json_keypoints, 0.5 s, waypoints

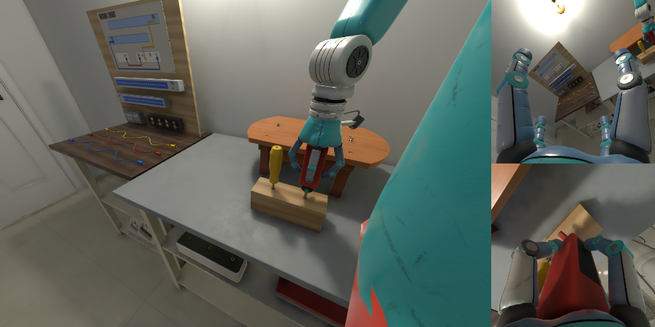R 228 -405 153, -1 0 -100, -26 97 0, 43, tips 0 -27 123, 29 0 123, 0 28 123, -28 0 123. L 450 348 578, 34 -94 -7, -94 -34 5, 126, tips 0 73 123, 73 0 123, 0 -73 123, -73 0 123. Base. Head -49 31. Camera 135 -67 366, 56 -64 -52, -75 -66 0
{"right": {"points": [229.2, -404.8, 273.1, 235.9, -434.9, 153.0, 219.9, -374.4, 153.2], "thumb": [0.0, -27.5, 123.1], "index": [28.5, 0.0, 123.1], "middle": [0.0, 28.5, 123.0], "ring": [-28.4, 0.0, 123.0]}, "left": {"points": [409.0, 460.7, 586.4, 381.2, 323.1, 581.4, 518.2, 373.2, 574.5], "thumb": [0.0, 72.7, 123.1], "index": [72.8, 0.0, 123.1], "middle": [0.0, -72.8, 123.1], "ring": [-72.8, 0.0, 123.1]}, "base": [0.0, 0.0, 0.000], "head": [-0.849, 0.550]}

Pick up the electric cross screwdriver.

{"right": {"points": [229.1, -404.8, 273.1, 233.4, -425.2, 153.0, 222.5, -384.1, 153.2], "thumb": [0.0, -10.5, 117.7], "index": [6.3, 0.0, 114.6], "middle": [0.0, 6.3, 114.6], "ring": [-6.5, 0.0, 114.6]}, "left": {"points": [408.9, 460.7, 586.4, 381.1, 323.0, 581.3, 518.2, 373.2, 574.6]}, "base": [0.0, 0.0, 0.001]}
